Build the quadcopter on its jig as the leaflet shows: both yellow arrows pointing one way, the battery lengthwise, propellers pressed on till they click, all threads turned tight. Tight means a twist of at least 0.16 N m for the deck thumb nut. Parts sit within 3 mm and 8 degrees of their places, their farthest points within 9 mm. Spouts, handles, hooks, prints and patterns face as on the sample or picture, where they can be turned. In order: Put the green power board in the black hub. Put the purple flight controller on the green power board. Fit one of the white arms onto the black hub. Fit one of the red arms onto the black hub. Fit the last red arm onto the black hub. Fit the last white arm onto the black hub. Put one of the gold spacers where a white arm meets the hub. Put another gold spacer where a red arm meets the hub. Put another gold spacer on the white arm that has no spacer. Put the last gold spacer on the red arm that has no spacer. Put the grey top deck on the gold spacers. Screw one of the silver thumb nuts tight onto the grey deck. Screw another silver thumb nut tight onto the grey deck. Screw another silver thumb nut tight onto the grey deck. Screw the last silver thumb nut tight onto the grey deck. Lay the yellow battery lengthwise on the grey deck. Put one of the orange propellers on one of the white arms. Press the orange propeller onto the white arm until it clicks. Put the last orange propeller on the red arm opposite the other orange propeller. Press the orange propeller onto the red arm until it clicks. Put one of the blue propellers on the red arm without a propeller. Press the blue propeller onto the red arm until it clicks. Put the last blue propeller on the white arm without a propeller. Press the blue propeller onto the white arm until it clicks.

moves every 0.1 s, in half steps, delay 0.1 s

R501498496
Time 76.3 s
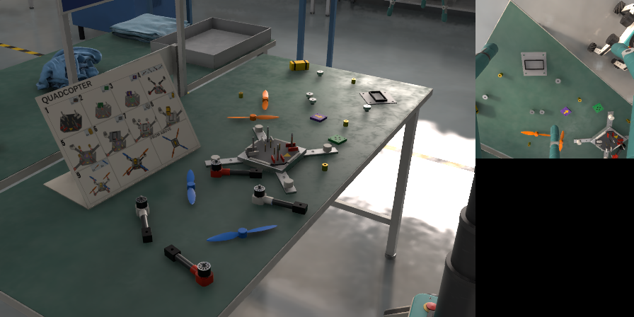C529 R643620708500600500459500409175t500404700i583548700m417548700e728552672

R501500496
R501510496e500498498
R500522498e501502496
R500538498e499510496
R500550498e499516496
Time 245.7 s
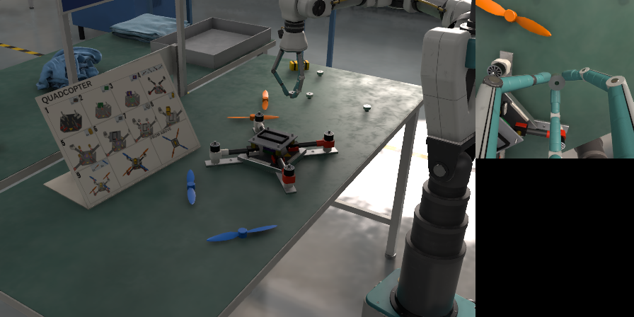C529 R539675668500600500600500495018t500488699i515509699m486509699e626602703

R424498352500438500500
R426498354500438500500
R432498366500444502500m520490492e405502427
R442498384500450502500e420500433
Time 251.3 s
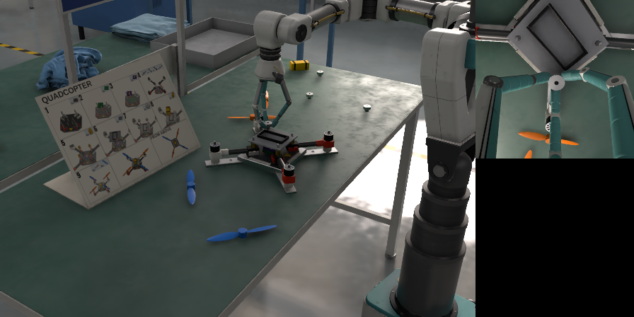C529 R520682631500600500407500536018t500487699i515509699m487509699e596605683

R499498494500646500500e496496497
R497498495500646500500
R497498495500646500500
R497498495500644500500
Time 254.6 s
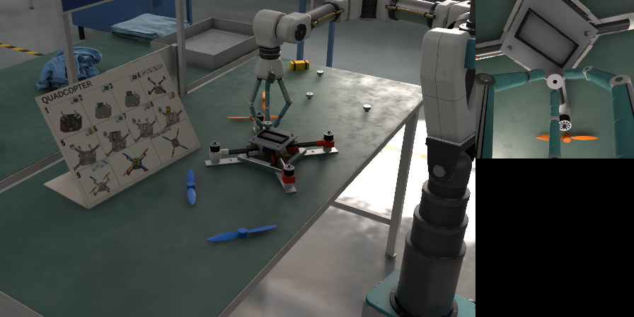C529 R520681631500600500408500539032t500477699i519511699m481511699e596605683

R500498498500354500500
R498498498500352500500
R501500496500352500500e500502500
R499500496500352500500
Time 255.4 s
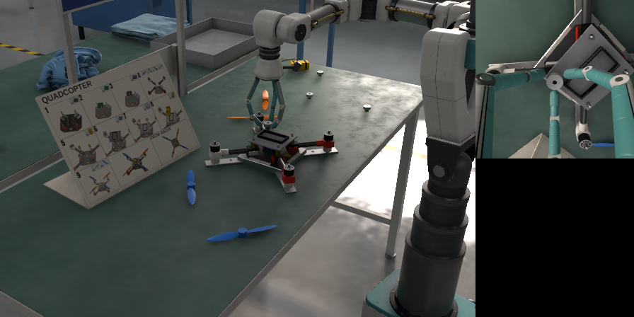C529 R520681631500600500471500404032t500477699i519511699m481511699e596606683

R500498498500352500500
R501498496500352500500
R499498496500354500500e500502500
R498498498500354500500
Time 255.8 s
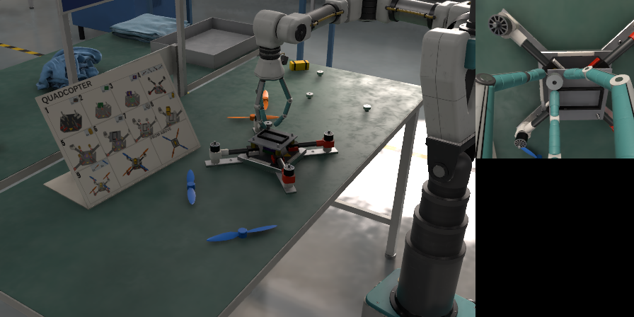C529 R520681632500600500552500415032t500477699i519511699m481511699e596606683

R498498498500354500500
R500498498500352500500e500500500
R501498496500352500500
R501498496500356500500
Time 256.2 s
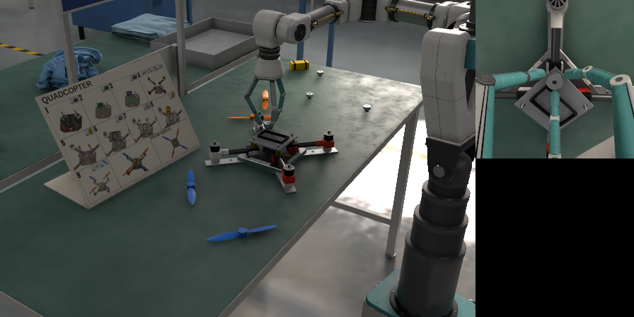C529 R520681631500600500598500482032t500477699i519511699m481511699e596606683

R501502496500376500500
R500504498500402500500
R500504498500440500500e504500503
R500500498500470500500
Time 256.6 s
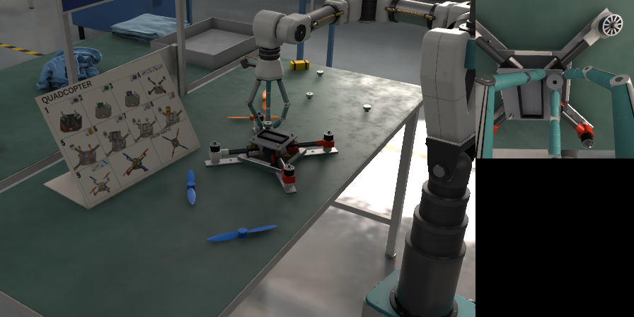C529 R520682631500600500585500552032t500477699i519511699m481511699e596607683

hold
hold
hold
hold
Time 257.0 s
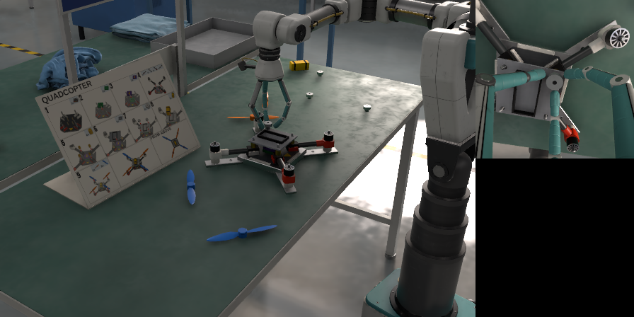C529 R520682631500600500577500563032t500477699i519511699m481511699e596606683

R500498498500502500500t500504500i497498500m503498500
R500498498500508500500
R500498498500526500500t500504500i497498500m503498500
R500500498500552500500t500504500i497498500m503498500
R500500498502586500500t500504500m503498500
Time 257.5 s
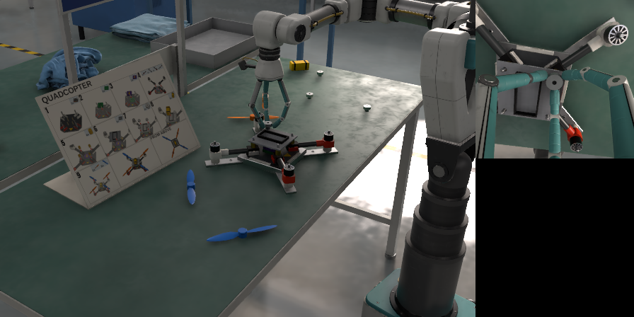C529 R520682631500600500582500557024t500482699i516509699m484509699e596606683

R501498496502616500500t500499500i501500500m503498500e500500500
R501498496502636500500t500503499i498499499
R500498498500644500500t500508497i491495497m508495497
R498498498500648500500t500514495i485491494m513491494e500500500
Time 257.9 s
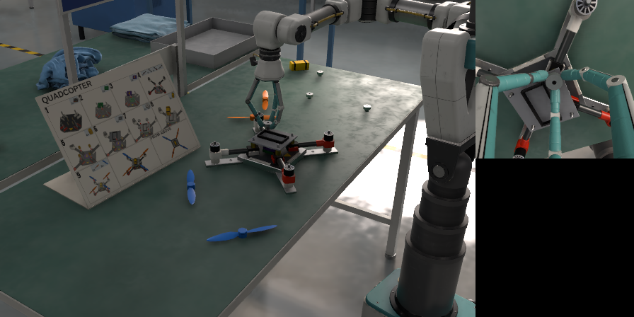C529 R520682631500600500600500496021t500483699i515508699m486509699e596607683

R500498498500648500500t500514495i484491494m515489493
R500498498500648500500
R500498498500648500500t500513496e500498500
R500498498500648500500i486490495
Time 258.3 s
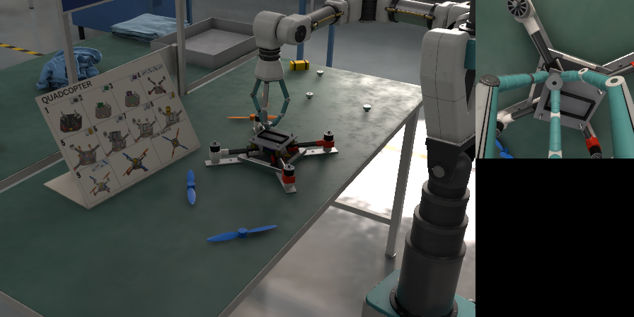C529 R520682631500600500564500423018t500484698i513508698m487509699e596607683

R500496498500648500500m514488494
R500498498500646500500e500498500
R500498498500646500500
R500498498500648500500
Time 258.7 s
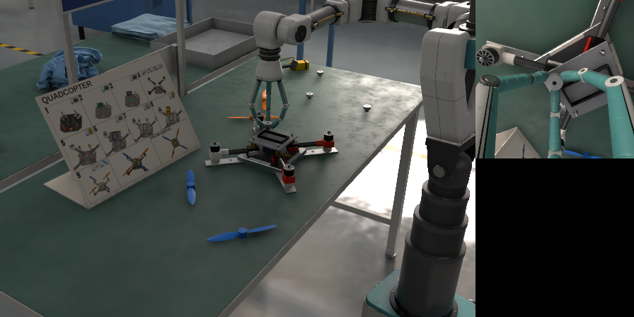C529 R520682631500600500485500401018t500484699i513508699m487509699e596607683

R500498498500648498500
R500498498500648498500e498498498
R500496498500648498500
R500496498502648500500
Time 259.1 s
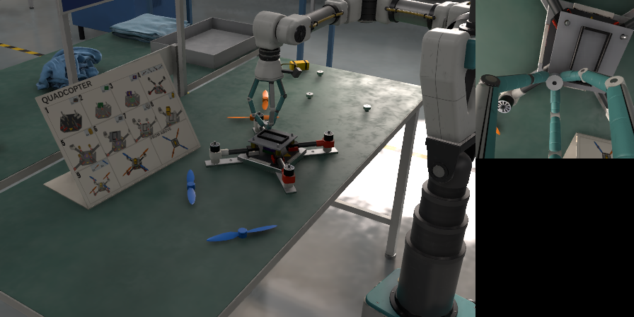C529 R520682631500600500416500445018t500484699i513508699m487509699e596607683

R502498498502648500500i486489494m513487494e500498500
R502498498500646500500
R502498498500646500500
R502496498500648500500e498498500
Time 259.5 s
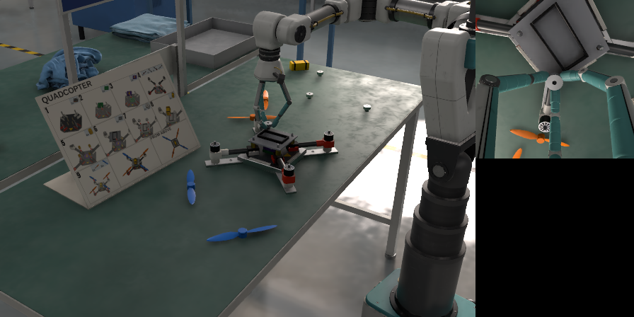C529 R520682631500600500403500526018t500484699i513508699m487508699e596606683

R500496498500648500500
R500496498500648500500
R500498498500648500500e500498500
R501498496502648500500
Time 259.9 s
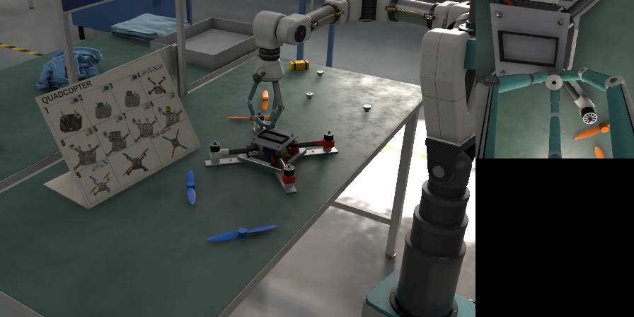C529 R520682632500600500455500589018t500484699i513507699m487508699e596606683

R501496496502644500500
R501496496500624500500t500513496m512487494
R500496498500598500500
R500498498500560500500
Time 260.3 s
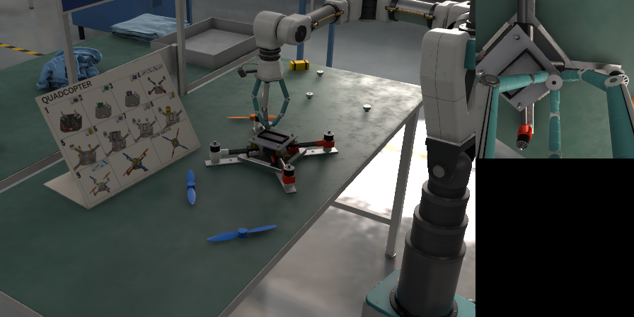C529 R520682631500600500530500595018t500483699i513507699m487507699e596606683

hold
R499498496500510500500
hold
hold
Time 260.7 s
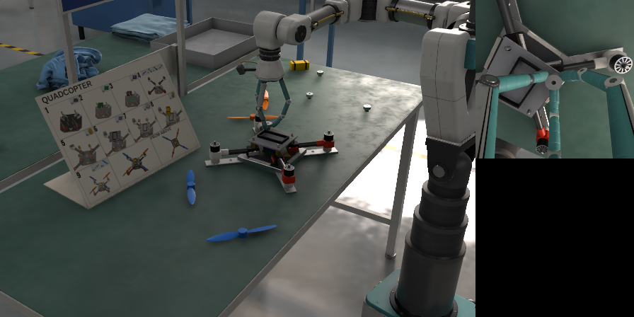C529 R520682632500600500548500588018t500483699i513507698m486507699e596606683

hold
R500496498
hold
R500494498i488490494
Re500492500
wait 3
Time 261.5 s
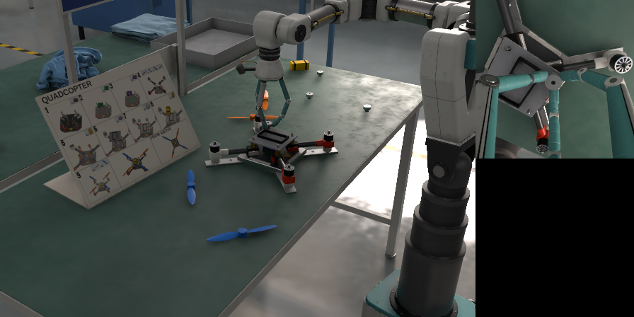C529 R520682632500600500548500588018t500483699i513507698m486507699e596605683

R500496498500498500500t500510497i491492497m510491496
R500496498500494500500t500504499i497497499m503497499
R501494496502474500500t500499500i501500500m499500500
R501494496502448500500t500499500i501501500m499501500
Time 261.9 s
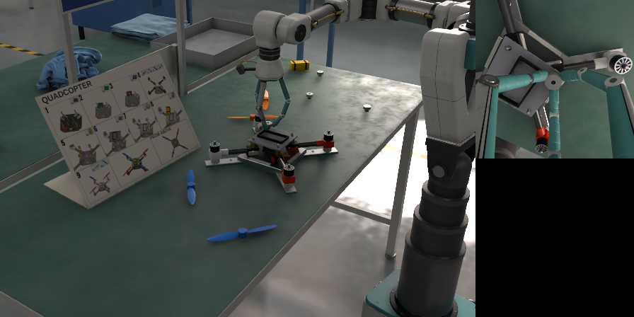C529 R520682632500600500546500589020t500482699i513507699m486507699e596605683

R499494496500412500500t500499500i502501500m499501500
R499494496500384500500t500498500m498501500e498500498
R501498496500364500500t500497500i502500500
R501498496500356500500t500498500m498501500
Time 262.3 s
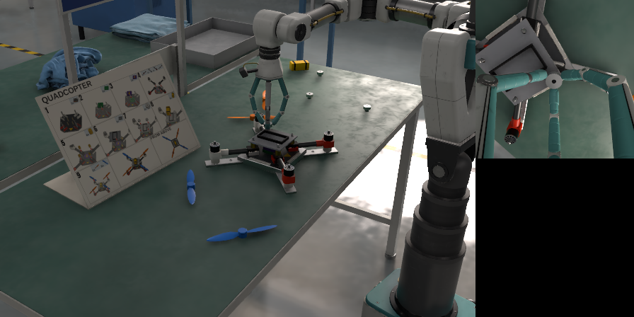C529 R520681631500600500498500600025t500480699i515508699m484508699e596605683

R501500496500354500500i502502500m498502500
R500498498500352500500i502502500e498502500
R500498498500352500500
R500498498500352500500m499501500
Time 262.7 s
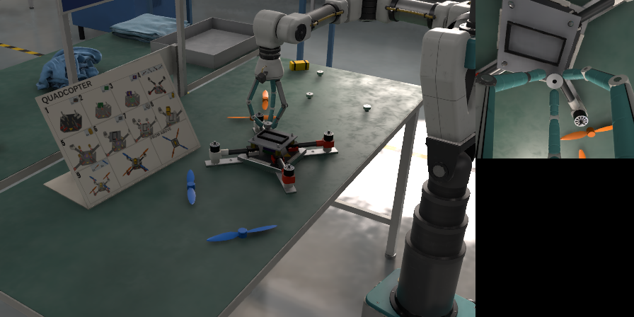C529 R520681631500600500425500566030t500478700i518510699m481510699e596606683

R500498498500354500500e500502500
R498498498500354500500
R498498498500352500500
R501498496502352500500i501501500e496500497
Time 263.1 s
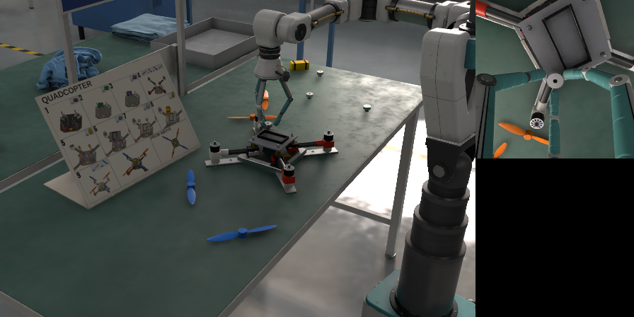C529 R520681631500600500401500488031t500478700i518511699m481511699e596606683

R501498496502352500500
R501498496500352500500
R501498496500352500500e500502500
R500500498500352500500
